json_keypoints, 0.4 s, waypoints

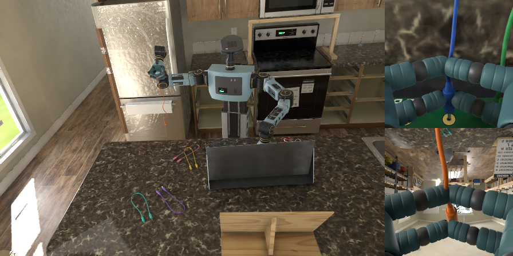R 479 -365 485, 79 21 -58, -26 96 0, 0, tips 19 -4 108, 19 5 108, -19 4 105, -19 -6 105. L 582 321 63, 0 0 -100, -33 95 0, 0, tips 19 3 106, 19 -6 109, -19 -10 107, -19 10 107. Base. Camera 1910 434 1146, -78 -32 -54, -33 94 -8
{"right": {"points": [384.5, -390.3, 554.4, 481.7, -374.2, 485.2, 476.4, -354.9, 485.2], "thumb": [18.6, -4.4, 107.5], "index": [18.6, 5.4, 107.8], "middle": [-18.6, 3.9, 104.8], "ring": [-18.6, -5.7, 104.7]}, "left": {"points": [581.9, 320.4, 183.5, 578.7, 330.2, 63.5, 585.2, 311.3, 63.5], "thumb": [18.6, 2.9, 106.2], "index": [18.6, -5.9, 109.3], "middle": [-18.6, -9.5, 107.2], "ring": [-18.6, 10.2, 106.8]}, "base": [0.0, 0.0, 0.000]}

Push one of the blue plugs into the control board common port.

{"right": {"points": [384.6, -390.5, 554.5, 481.8, -374.5, 485.2, 476.4, -354.8, 485.2], "thumb": [18.5, 7.6, 97.0], "index": [18.6, -13.3, 90.1], "middle": [-18.6, -9.2, 92.7], "ring": [-18.6, 8.0, 92.6]}, "left": {"points": [596.1, 324.7, 177.0, 593.8, 335.0, 57.0, 600.2, 316.1, 57.0], "thumb": [18.6, -8.1, 96.3], "index": [18.6, 13.0, 88.6], "middle": [-18.6, 8.4, 90.6], "ring": [-18.6, -7.6, 91.5]}}
